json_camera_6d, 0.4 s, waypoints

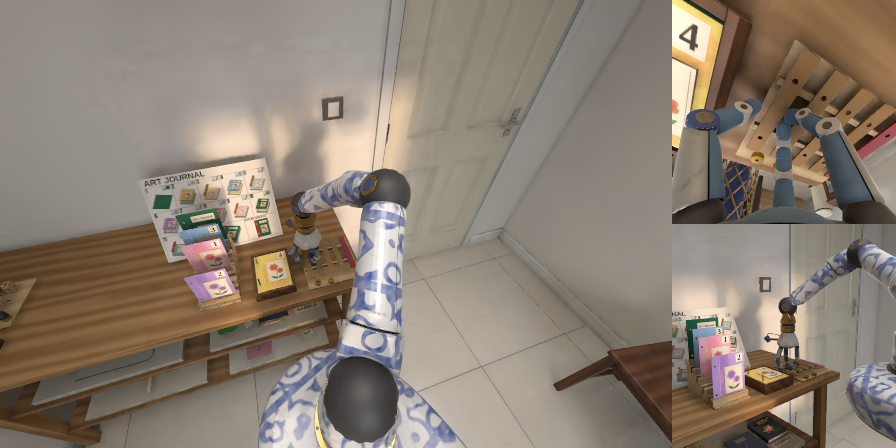R -93 121 953, 1 71 70, 95 -21 21, 21, tips 0 -38 146, 8 4 147, -8 4 147. Base. Camera 1601, 0 -71 -70
{"arm": {"position": [-0.093, 0.121, 0.953], "rotation": [-0.299, -0.670, 0.679, 0.954, -0.215, 0.209], "gripper": 0.021, "thumb": [0.000, -0.038, 0.146], "index": [0.008, 0.004, 0.147], "middle": [-0.008, 0.004, 0.147]}, "base": [0.000, 0.000, 0.000]}

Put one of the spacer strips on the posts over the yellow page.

{"arm": {"position": [-0.094, 0.126, 0.957], "rotation": [-0.299, -0.671, 0.678, 0.954, -0.214, 0.209], "gripper": 0.020, "thumb": [0.000, -0.037, 0.146], "index": [0.007, 0.004, 0.147], "middle": [-0.007, 0.004, 0.147]}, "base": [0.000, 0.000, 0.000]}
